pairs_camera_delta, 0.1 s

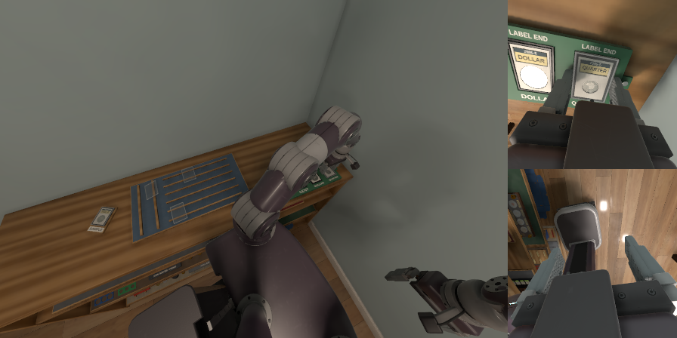R 401 327 434, 0 55 83, 52 71 -47, 94. L 372 -1 852, 0 55 83, 92 -33 22, 57. Base. Head 59 56. Camera 735, 0 -56 -83

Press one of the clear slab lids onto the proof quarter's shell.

R: position x=+1 y=-1 z=+1 rotation rx=-0.1 ry=+0.0 rz=+0.0 | L: position x=+0 y=+3 z=+4 rotation rx=-0.3 ry=-0.1 rz=+0.0 grip=-10 | base forward=+0 left=+0 turn_left=+0.0 | head pan=-0.1 tilt=+0.0
